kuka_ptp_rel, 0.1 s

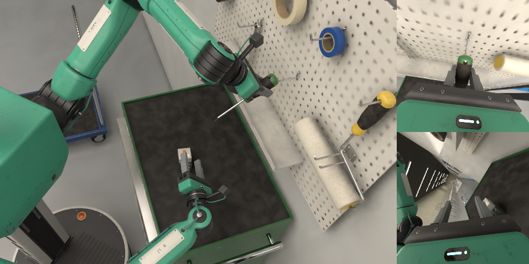R joints 65 -7 -75 64 -35 58 -34, 478 329 178, -56 83 -3, 55 35 -76, 60. L joints -21 134 40 99 -97 84 80, 618 456 479, 52 55 -66, 72 -69 -2, 32. Torso joints 726. Camera 706 -203 1168, -21 53 -82, 90 44 5

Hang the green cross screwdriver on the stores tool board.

L: GRIP(0.0)
